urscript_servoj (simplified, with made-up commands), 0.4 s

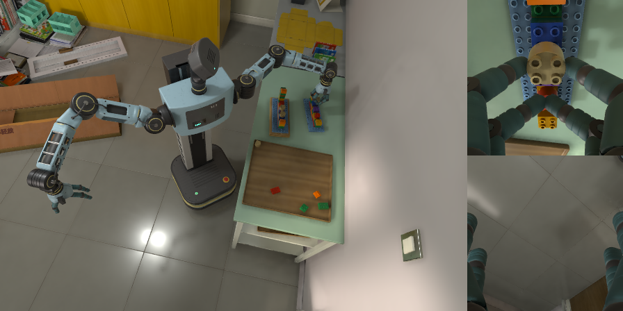R joints 32 131 -57 84 -54 79 50, 215 -670 229, 0 0 -100, 0 100 0, 112, tips 19 -66 131, 19 66 131, -19 66 131, -19 -66 131. L joints 90 121 -94 77 -82 84 16, 173 703 109, 11 -7 -99, 48 88 -1, 26, tips 19 22 131, 19 -20 131, -19 -6 127, -19 6 127. Torso joints 641. Base. Camera 844 -306 1358, -40 27 -88, 47 88 5
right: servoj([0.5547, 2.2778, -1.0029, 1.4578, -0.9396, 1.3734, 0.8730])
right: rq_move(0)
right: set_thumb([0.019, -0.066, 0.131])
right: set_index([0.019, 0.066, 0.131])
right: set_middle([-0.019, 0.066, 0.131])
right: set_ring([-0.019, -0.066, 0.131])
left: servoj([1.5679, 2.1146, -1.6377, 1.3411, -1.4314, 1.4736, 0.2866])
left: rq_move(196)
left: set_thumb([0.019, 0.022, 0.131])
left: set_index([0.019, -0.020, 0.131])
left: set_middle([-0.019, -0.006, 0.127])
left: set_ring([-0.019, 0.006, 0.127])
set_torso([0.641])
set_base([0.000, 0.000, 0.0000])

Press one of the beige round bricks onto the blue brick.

right: servoj([0.5550, 2.2778, -1.0037, 1.4588, -0.9401, 1.3722, 0.8734])
left: servoj([1.5753, 2.1102, -1.6786, 1.3044, -1.4292, 1.4422, 0.2700])
left: rq_move(230)
left: set_thumb([0.019, 0.010, 0.127])
left: set_index([0.019, 0.000, 0.123])
left: set_middle([-0.019, -0.002, 0.125])
left: set_ring([-0.019, 0.001, 0.124])
set_base([0.000, 0.000, 0.0002])
